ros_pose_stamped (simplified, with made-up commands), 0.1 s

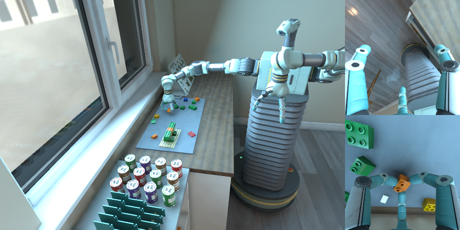R 226 -725 26, 0 0 -100, 97 -26 0, 30, tips 0 -20 130, 22 11 132, -22 11 132. L 511 -16 319, 0 0 -100, 0 -100 0, 142, tips 0 82 147, 71 -41 147, -71 -41 147. Base. Camera 1468 -18 841, -75 -42 -51, -45 89 -7
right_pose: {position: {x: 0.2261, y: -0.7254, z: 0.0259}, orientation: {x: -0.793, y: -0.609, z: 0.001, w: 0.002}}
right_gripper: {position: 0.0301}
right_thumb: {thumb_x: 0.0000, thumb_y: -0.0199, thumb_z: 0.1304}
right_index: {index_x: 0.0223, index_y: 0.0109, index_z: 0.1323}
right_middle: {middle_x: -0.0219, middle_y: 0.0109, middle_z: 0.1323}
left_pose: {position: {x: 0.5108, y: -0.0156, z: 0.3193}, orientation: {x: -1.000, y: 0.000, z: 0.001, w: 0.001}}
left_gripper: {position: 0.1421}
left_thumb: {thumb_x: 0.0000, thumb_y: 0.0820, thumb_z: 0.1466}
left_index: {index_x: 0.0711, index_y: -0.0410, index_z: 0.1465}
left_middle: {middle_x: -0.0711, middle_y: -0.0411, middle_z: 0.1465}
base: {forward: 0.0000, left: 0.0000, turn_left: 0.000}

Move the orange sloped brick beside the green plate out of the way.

right_pose: {position: {x: 0.2264, y: -0.7248, z: 0.0176}, orientation: {x: -0.793, y: -0.609, z: -0.001, w: 0.002}}
right_gripper: {position: 0.0151}
right_thumb: {thumb_x: 0.0000, thumb_y: -0.0170, thumb_z: 0.1292}
right_index: {index_x: 0.0100, index_y: 0.0064, index_z: 0.1252}
right_middle: {middle_x: -0.0086, middle_y: 0.0079, middle_z: 0.1253}
left_pose: {position: {x: 0.5107, y: -0.0155, z: 0.3196}, orientation: {x: -1.000, y: 0.000, z: 0.001, w: 0.002}}
base: {forward: -0.0001, left: 0.0000, turn_left: 0.000}
